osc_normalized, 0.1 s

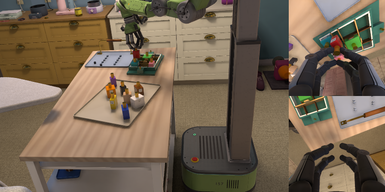R 483 -402 205, 0 0 -100, 94 -34 -1, 14, tips 18 -15 146, 18 15 147, -18 15 146, -18 -15 146. L 470 -113 134, -21 16 -96, -60 -80 0, 11, tips 18 13 146, 18 -14 146, -18 -6 143, -18 5 143. Base. Camera 136 1559 768, 17 -85 -49, -99 -14 -9

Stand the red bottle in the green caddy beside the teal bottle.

[0.000, 0.000, 0.000, 0.000, 0.000, 0.000, 0.78, 0.000, 0.000, 0.000, 0.000, 0.000, 0.000, 0.000, 0.000, 0.000, 0.000, 0.000, 0.000, 0.000, 0.000, 0.000, 0.000, 0.000, 0.000, 1.00, 0.000, 0.000, 0.000, 0.000, 0.000, 0.000, 0.000, 0.000, 0.000, 0.000, -0.007, -0.001, 0.000, 0.000, 0.000]
